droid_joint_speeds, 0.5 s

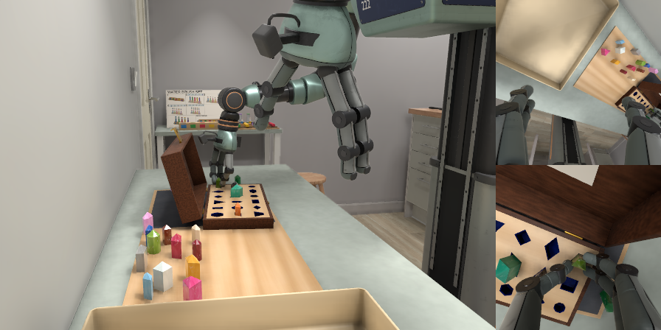R joints -13 36 99 36 -76 77, 388 -410 56, 15 2 -99, 31 -95 3, 13, tips 0 -16 145, 12 15 147, -12 14 147. L joints 0 47 130 68 -107 156, 363 281 279, 0 -26 -97, 50 -84 22, 126, tips 0 75 145, 12 -74 147, -12 -74 147. Torso joints 853. Base. Camera 507 722 348, -17 -96 -21, -98 17 0

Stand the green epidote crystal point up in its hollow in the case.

[-0.01, 0.04, 0.01, 0.04, -0.01, 0.05, 0.84, 0.000, -0.027, 0.008, 0.000, 0.028, 0.008, 0.000, 0.023, 0.006, 0.00, 0.00, 0.00, 0.00, 0.00, 0.00, 0.00, 0.000, 0.000, 0.000, 0.000, 0.000, 0.000, 0.000, 0.000, 0.000, 0.000, 0.000, 0.000, 0.000]
